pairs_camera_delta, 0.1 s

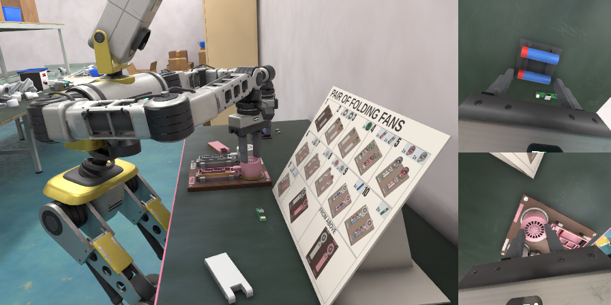R 59 8 964, 5 94 33, -72 26 -64, 40. L 145 -95 1375, 5 94 33, -7 -33 94, 82. Base. Camera 1155, -5 -94 -33

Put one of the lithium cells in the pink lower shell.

R: position x=+0 y=+0 z=+0 | L: position x=+0 y=+0 z=+0 grip=-24 | base forward=+0 left=+0 turn_left=+0.0
